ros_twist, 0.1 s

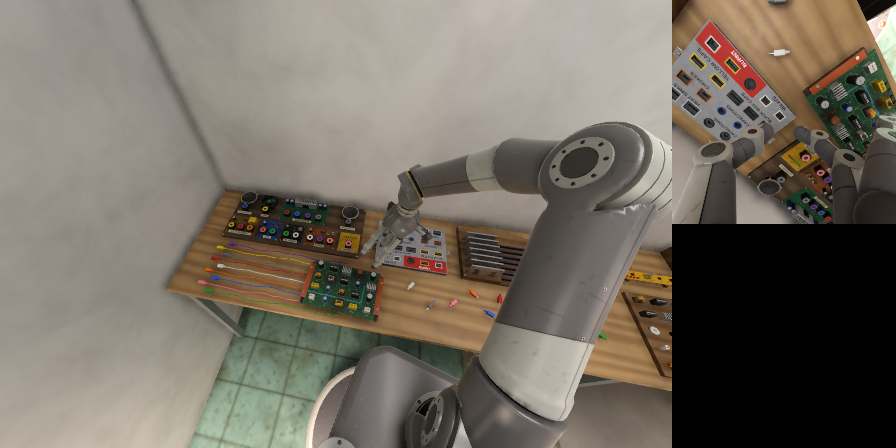R 530 219 168, -2 0 -100, -88 47 2, 26, tips 0 -26 176, 30 120 161, 0 24 178, -30 120 161. Base. Head 26 53. Camera 6 190 930, 53 26 -80, 44 -90 0

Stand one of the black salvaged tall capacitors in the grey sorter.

twist: {linear: {x: -0.106, y: 0.275, z: -0.048}, angular: {x: -0.01, y: 0.00, z: 0.45}}
gripper: {position: 0.027}
thumb: {thumb_x: 0.000, thumb_y: 0.000, thumb_z: 0.000}
index: {index_x: 0.000, index_y: 0.023, index_z: -0.018}
middle: {middle_x: 0.000, middle_y: 0.000, middle_z: 0.000}
ring: {ring_x: 0.000, ring_y: 0.023, ring_z: -0.018}
cmd_vel: {linear: {x: 0.000, y: 0.000}, angular: {z: 0.00}}
head: {pan: 0.00, tilt: 0.00}
